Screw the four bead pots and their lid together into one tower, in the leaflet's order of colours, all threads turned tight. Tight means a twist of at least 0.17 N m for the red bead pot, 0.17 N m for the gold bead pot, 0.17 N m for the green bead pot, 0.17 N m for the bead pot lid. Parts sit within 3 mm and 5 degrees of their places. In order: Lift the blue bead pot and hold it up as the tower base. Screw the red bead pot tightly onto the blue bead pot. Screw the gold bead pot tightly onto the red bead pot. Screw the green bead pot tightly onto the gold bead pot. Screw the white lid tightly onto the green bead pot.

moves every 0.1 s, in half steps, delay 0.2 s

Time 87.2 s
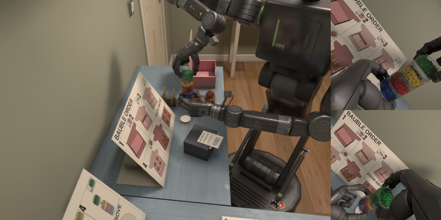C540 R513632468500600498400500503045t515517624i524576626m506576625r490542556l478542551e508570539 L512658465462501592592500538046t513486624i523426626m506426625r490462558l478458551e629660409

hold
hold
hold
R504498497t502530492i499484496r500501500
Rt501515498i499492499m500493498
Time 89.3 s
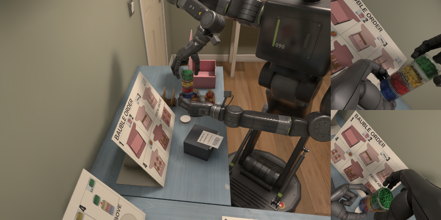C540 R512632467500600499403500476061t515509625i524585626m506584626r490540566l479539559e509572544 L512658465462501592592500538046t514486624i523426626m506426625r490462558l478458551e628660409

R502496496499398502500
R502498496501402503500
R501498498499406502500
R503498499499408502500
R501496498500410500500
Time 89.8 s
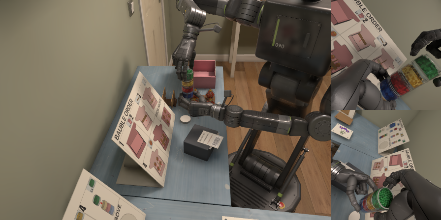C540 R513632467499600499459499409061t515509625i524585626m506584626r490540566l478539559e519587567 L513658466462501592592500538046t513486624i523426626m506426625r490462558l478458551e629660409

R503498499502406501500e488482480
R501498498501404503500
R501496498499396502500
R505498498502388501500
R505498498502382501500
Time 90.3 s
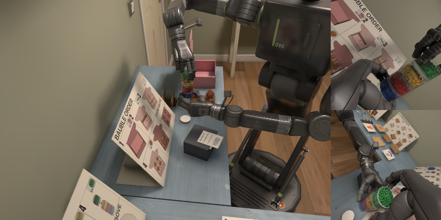C540 R512632468498600499538499408061t515509625i524585626m506584626r490540566l478539559e518586566 L512658466462501592592500538046t514486624i523426626m506426625r490462558l478458551e629660409

R504498497501380503500
R503498499499382502500
R504498500501380503500e469482400
R504498500502380501500e478474400
R504498500503380504500e486472407
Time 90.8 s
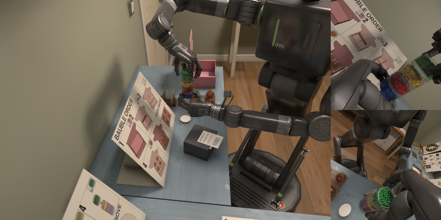C540 R513632467499600498599501485061t515509625i524585626m506584626r490540566l478539559e508579544 L512658465462501592592500538046t513486624i523426626m506426625r490462558l478458551e629660409

R504498502503382504500
R501498503503382504500e496486435
R502498501501390503500e501478446
R503496499501404503500e506468458
R504496500501428503500e509466475
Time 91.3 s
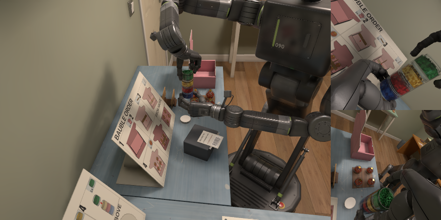C540 R513632468499600498563502578061t515509625i524585626m506584626r490540566l478539559e504575522 L512658465462501592592500538046t513486624i523426626m506426625r490462558l478458551e629660409

R504498502502450501500
R502498501502474501500
hold
R503498499499498502500
hold
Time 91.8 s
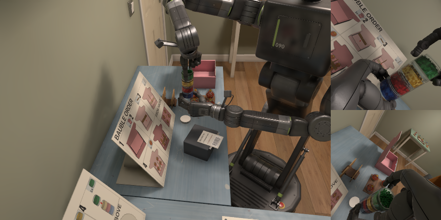C540 R513632468499600499519501598061t515509625i524585626m506584626r490540566l478539559e506569516 L512658465462501592592500538046t514486624i523426626m506426625r490462558l478458551e629660409

hold
hold
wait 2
R502498501
hold
hold
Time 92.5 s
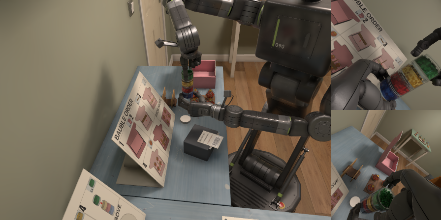C540 R513632468499600498519502598061t515509625i524585626m506584626r490540566l478539559e506569516 L512658465462501592592500538046t514486624i523426626m506426625r490462558l478458551e629660409

hold
R504498500t500504500i500496500m500495500
Rt500505500
Ri500496500m500494500
Rt500504500i500495500m500494500
Rt500504500i500495500m500494500
Rt500499500i500495500m500499500
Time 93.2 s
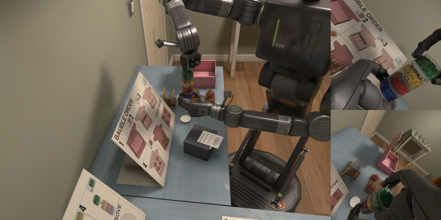C540 R513632468499600498519502598052t515513625i524581626m506579626r490540566l478539559e506569516 L512658465462501592592500538046t513486624i523426626m506426625r490462558l478458551e629660409

Ri500494500m500500499
Ri500494500
Rt500505499i500498499m500496499
Rt501519497i499494498m500491498r500500498l501500498
Rt502530494i499489497m500486496r500500497
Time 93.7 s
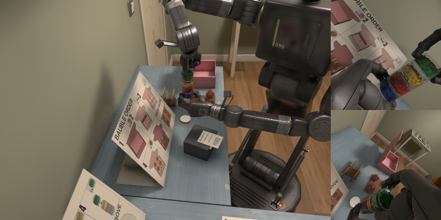C540 R513632468499600498519502598049t515511625i524574626m506576625r490540566l478539559e506569516 L512658465462501592592500538046t514486624i523426626m506426625r490462558l478458551e629660409

Rt503533492i498485496m500485495l501500497
R503498499500508500500t503533492i498484496m499483495r500500497
R504498500500528500500r500500497l501500497e501498503
R504498502498554499500r500500497
R502498501498582499500r500500497l500500498e499506524
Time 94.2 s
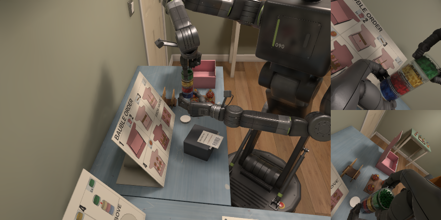C540 R513632468499600498520502598044t515515624i524574625m506575625r490540563l479539556e506569516 L512658465462501592592500538046t514486624i523426626m506426625r490462558l478458551e629660409

R503498499499600497500r500500497l500500498
R503496499499608497500e501510550
R504498500498610499500
R504498500498610499500r499501499l500501499e507514576
R504498500498610499500
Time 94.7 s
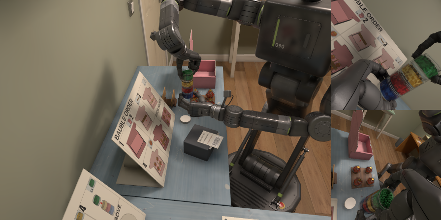C540 R513632468499600499580502561044t515515624i524574625m505574625r491540558l479539553e505571524 L512659465462501592592500538046t514486624i523426626m506426625r490462558l478458551e628660409

R503498499498610499500
R503498499498610499500r500501499l500501499
R502498501498610499500
R502498501497610501500
R503498499497610501500r500502499l500501499
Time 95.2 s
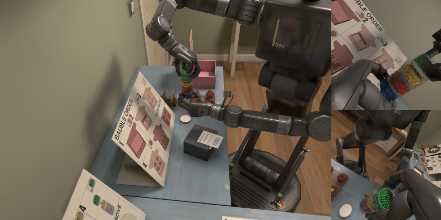C540 R513633468499600499595500468044t515515624i524574625m505574625r490541557l479540552e508576545 L512658465462501592592500538046t514486624i523426626m506426625r490462558l478458551e628660409

R503498499497606501500
R503498499500602500500
R503498499500598500500
R503498499500594500500
R503498499500592500500
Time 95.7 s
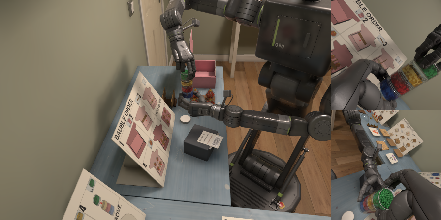C540 R513633468500600498530499404044t515515624i524574625m505574625r490543556l478542551e518586566 L512658466462501592592500538046t514486624i523426626m506426625r490462558l478458551e628660409

R500498500500594500500
R501498498500592500500
R501498498498594499500
R501500498499596497500e464448440
R501500498499600497500
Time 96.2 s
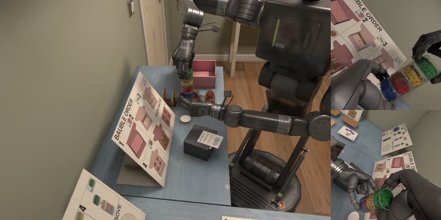C540 R513633468499600498451498413044t515515624i524574625m505574625r490543556l478542551e519587568 L513658466462501592592500538046t514486624i523426626m506426625r490462558l478458551e629660409

R501498498501604498500
R504498497501606498500e459434376
R503498499500598500500
R503498499500584500500
R502498501499560497500e492478442
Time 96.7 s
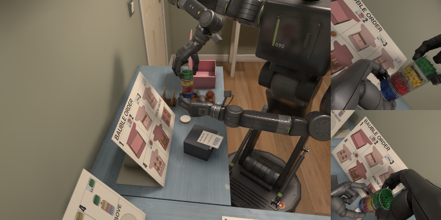C540 R512633468499600498402499482044t514515624i524573625m505574625r490543556l478542551e509573546 L512658466462501592592500538046t513486624i523426626m506426625r490462558l478458551e629660409

R502498501501538498500
R504498502500518500500t510532492i498485497m500482494
hold
Rt512532492
hold
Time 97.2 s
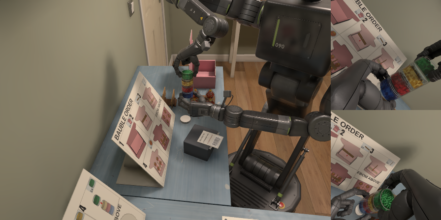C540 R512633468499600498404499528044t509515624i524573625m506575626r490543556l478542551e507567531 L512658466463501593593500537046t513486624i523426626m506425625r490462558l478458551e628660409

Rt509525496i498489498m499486496
Rt503509499i499496499m499495499
Rt499500500i500501500m500501500
Rt500499500m500501500
Rt501499500i500502500m500502500
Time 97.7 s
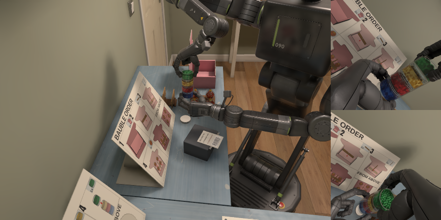C540 R512633468499600498404499528045t510514624i525573625m507575626r490543556l478542551e507567531 L513658465463501593593500537046t513486624i523426626m506425625r490462558l478458551e628660409

Rt501498500i500502500m500502500
Rt502496500i500507500m500505500r500499501l500499501
Rt504492500i499513500m500509500r500499502
Rt504489500i499515500m499513499r500498506l500499504
Rt504493500r500499504l501497505
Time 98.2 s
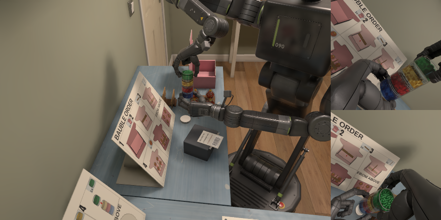C540 R512633468499600498404499529052t509511624i525577625m507579626r490543556l478542551e507567531 L512658465462501592592500538046t513486624i523426626m506426625r490462558l478458551e628660409

Rr500497504l501499506
Rm500501500r500498503
R503494499r500499503l500501503
R503482499l500500502
R504468502
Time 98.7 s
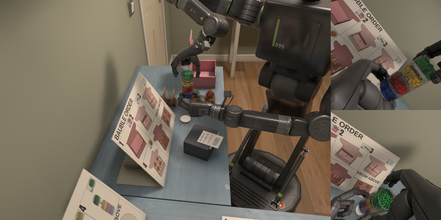C540 R512633468499600498404499529075t514502624i524592625m506592625r490539563l479539558e507567531 L512658465462501592592500538046t513486624i523426626m506426625r490462558l478458551e629660409

R504446500r500501501
R498432495500494500500r500501501
R476434469500472500500r500501501
R450450444502450501500r500500501
R429480437502430501500e501518532 L506496494
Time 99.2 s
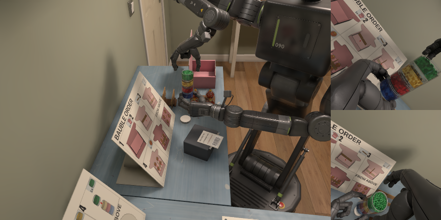C540 R512623467499600498404500528075t514502624i524592625m506592625r490540565l478539559e509564533 L512658465462501592592500538046t513486624i523426626m506426625r490462558l478458551e629660409

R422510447500418500500e501536550 L511496488
R421536465500410500500e502554564 L517494477
R427550479499410502500e504562565 L522492475
R438562492497412501500e508560561 L524492472
R449570502497412501500 L524492472
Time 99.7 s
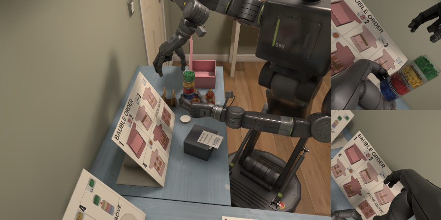C540 R495621454501600499405501468075t514502624i524592625m506592625r490540566l478539560e509569542 L514658463462501592592500538046t513486624i523426626m506426625r490462558l478458551e630660407

R464578513497418501500 L521494473
R475582518497424501500 L520494475502500501500
R490586524499428502500 L519498476
R502594530499430502500 L520498475
R519598537499432502500 L523498474
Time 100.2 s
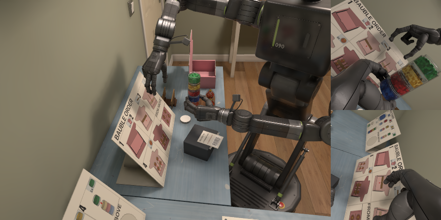C540 R483639455502600500452501413075t514502624i524592625m506592625r490540566l478539560e510582553 L519657456462501592592500538046t513486624i523426626m506426625r490462558l478458551e636660402

R535602541499436502500 L524500472500498500500
R552598543499440502500 L525500470e524500488
R568594543500448500500 L524500472e524502490
R577588543500454500500 L523500474502500501500e520502492
R587582541500460500500 L517500480
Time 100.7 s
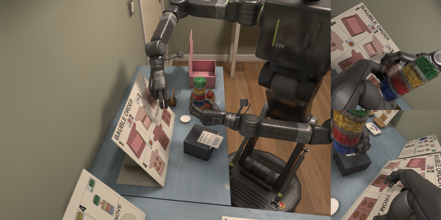C540 R488664464501600500507500400075t514502624i524592625m506592625r490540566l478539560e511591555 L524658449460500592592500540046t513486624i523426626m506426625r490462558l478458551e642661400

R583568535500468500500 L512500486
R572550527500478500500
R550532517500486500500
R523512508
R508502502500498500500
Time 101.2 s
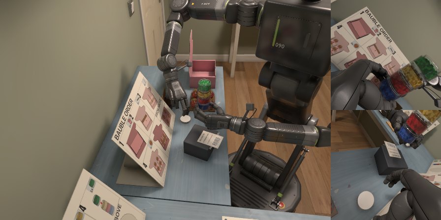C540 R507684474501600501538500407075t514502624i524592625m506592625r490540566l478539560e513596558 L528658445460500592592500540046t513486624i523426626m506426625r490462558l478458551e646661399

hold
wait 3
R501498498
hold
R501498498
hold
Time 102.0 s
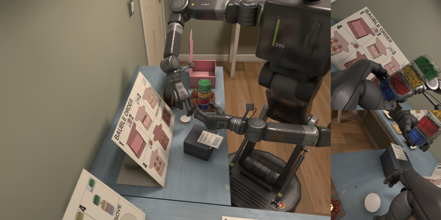C540 R510686475501600501540500409075t514502624i524592625m506592625r490540566l478539560e513597559 L528658445460500592592500540046t513486624i523426626m506426625r490462558l478458551e646661399

hold
R504510497t501504500i500497500m500498500
R504524497499500502500t501505500i500498500
R504540497t501515501i499493501m500493500r500501498l501500499
R504548497t500503500i500497500m500496500r499500500l501500500
R504550497499500502500t500510500i500494500m500495500r500500499l500500499
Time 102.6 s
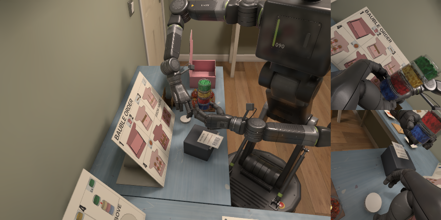C540 R510689475501600500541500409069t515506624i524589625m506590625r490540566l478539560e512598558 L528658445460500592592500540046t513486624i523426626m506426625r490462558l478458551e646661399

R503544499t500495500i500500499m500501500r500500501l500500501
R503532499i500501500m500501500
R502520501
R503508499
hold
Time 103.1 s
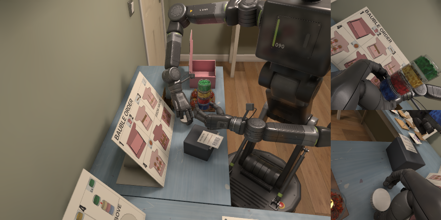C540 R510701475500600500540500409063t515508625i524586625m506586625r490540566l479539560e511602553 L527658445460500592592500540046t513486624i523426626m506426625r490462558l478458551e646661399

hold
R502498501
hold
Rt500502500i500498500m500497500
Rt500505500i500495500m500495500
Rm500495500
Rt500504500i500495500m500495500
Rt500504500i500495500m500495500
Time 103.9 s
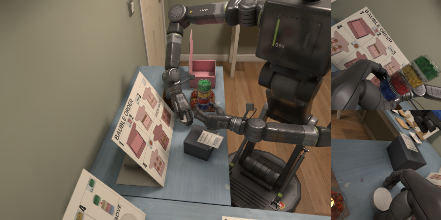C540 R510702475500600500540500409060t515509625i524584625m506584625r490540566l479539560e511603552 L527658445460500592592500540046t513486624i523426626m506426625r490462558l478458551e646661399

Rt500504500i500495500m500495500
Rt500504500i500495500m500495500
Rt500499500i500498500m500495500
Rt500504500i500498500m500498500
Rt501518497i499492499m500494498r500500498l500500498
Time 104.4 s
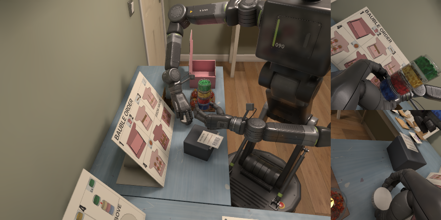C540 R510702475500600500540500409048t515514625i524577626m506576625r490540566l479539560e511603552 L527658445460500592592500540046t513486624i523426626m506426625r490462558l478458551e646661399

Rt502530493i499487497m500489496r500500497
Rt502532492i498484497m499486496l501500497
R503496499t502532491i498482496m499484495r500500497
R503484499r500500497l501501497
R503468499500498500500i498481496r500500497
R503448499500486500500t503531492r500500497l500500498e502476510
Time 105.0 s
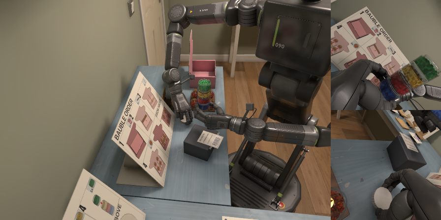C540 R510702475500600500540500409044t515517624i524576625m505575625r490540563l479539557e511603552 L527658445460500592592500540046t513486624i523426626m506426625r490462558l478458551e646661399

R503428499500472500500r500501497l500500498
R500410500500452500500
R499400502502436501500i498482496r500501498l500501498
R498392499500432500500
R499388497500434500500
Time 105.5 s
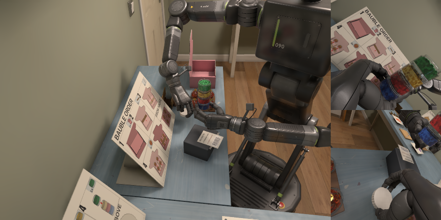C540 R510688475500600500557500418044t515516624i524576625m505575625r490541558l479540553e511598555 L528658445460500592592500540046t513486624i523426626m506426625r490462558l478458551e646661399

R503384495500436500500r499501499l500501499e485470474
R506382494503438499500e483466464
R508382489503440499500e482466457
R514384482503440499500e482466452
R519386476500438500500e482462441
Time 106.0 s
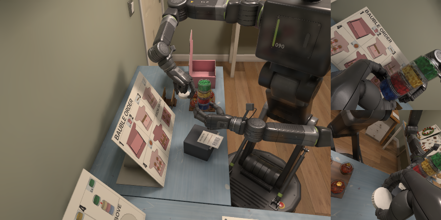C540 R509660474500600499592500461044t515516624i524576625m505575625r490542556l478542552e509591550 L527658445460500592592500540046t513486624i523426626m506426625r490462558l478458551e646661399

R526392473500438500500
R534396466502434501500
R539406462503432499500
R543418453503426499500e491460402
R548432448500422500500e498458397
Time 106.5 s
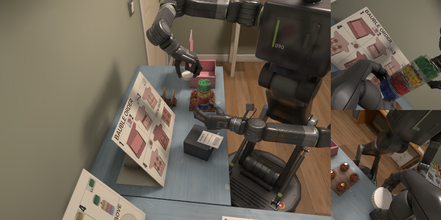C540 R514632469500600499599501515044t515516624i524576625m505575625r490542556l478542552e505582535 L527658445460500592592500540046t513486624i523426626m506426625r490462558l478458551e646662398

R554450445500420500500e507454393
R558468442500418500500e520442395
R559488441500418500500e534426393
R556502441500420500500e545426397
R545514454500434500500e537458418
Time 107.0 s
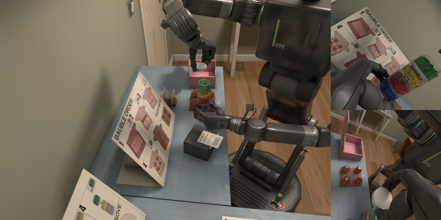C540 R526617456500600500566500575044t515516624i524576625m505575625r490542556l478542552e506570509 L527659445460499592592500540046t513486624i523426626m506426625r490462558l478458551e646661399

R531516467500452500500e524488442
R516510483500472500500 L502496501
hold
hold
hold
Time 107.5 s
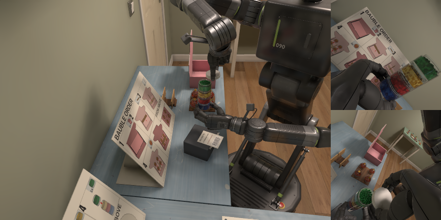C540 R536619445500600500520500598044t515516624i524576625m505575625r490542556l478542552e514561491 L528658445460499592592500540046t513486624i523426626m506426625r490462558l478458551e646661399

hold
R504498500
R504500500
R506500501
hold
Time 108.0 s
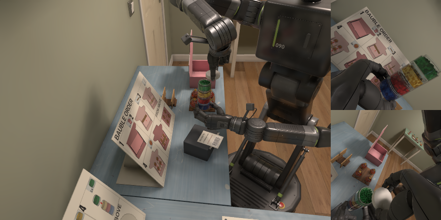C540 R536619445500600500520500598044t515516624i524576625m505575625r490542556l478542552e514561491 L528658445460500592592500540046t513486624i523426626m506426625r490462558l478458551e646661399

hold
hold
R491502504499500502500
R478508507
R468514510498500504500
R466518509e495498513
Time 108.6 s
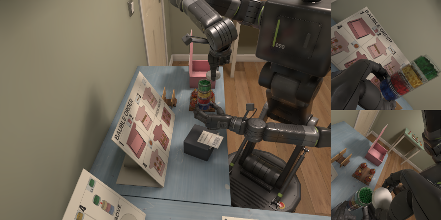C540 R535620445500600500520500598044t515516624i524576625m505575625r490542556l478542552e513561491 L528658445460500592592500540046t513486624i523426626m506426625r490462558l478458551e646661399

R478522507e501490507
R492522502499500502500e503492499
R502518501e502500496
R504510500500504500500
R504504500500526500500
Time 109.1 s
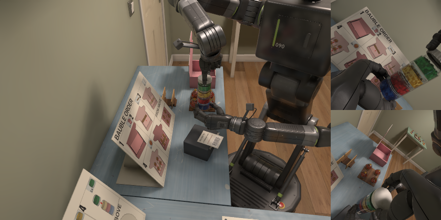C540 R528625447498600499520501598044t515516624i524576625m505575625r490542556l478542552e512561493 L528658445460500592592500540046t513486624i523426626m506426625r490462558l478458551e646661399

R502500501498544499500
R500500500498536499500
hold
hold
hold
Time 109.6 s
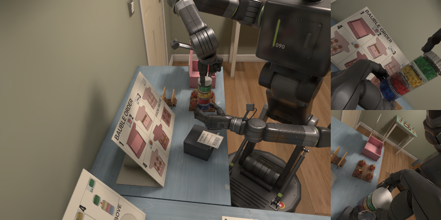C540 R528627447498600499540502592044t515516624i524576625m505575625r490542556l478542552e511563495 L528659445460500592592500540046t513486624i523426626m506426625r490462558l478458551e646661399

R504498500499522502500e501494507
R503498499499548502500
R500500500498578499500e488502539
R499500502496598498500
R499500502496610500500
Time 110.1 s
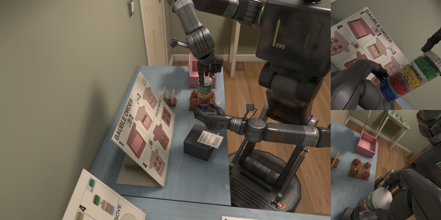C540 R529627446497600499555502584044t515516624i524576625m505575625r490542556l478542552e511562497 L528658445461499592592500539046t513486624i523426626m506426625r490462558l478458551e646661399

R501500503498614499500e480528593
R502500501498614499500e483536600
R502500501496614500500
R502500501496612500500
R502498501496612500500e515496599
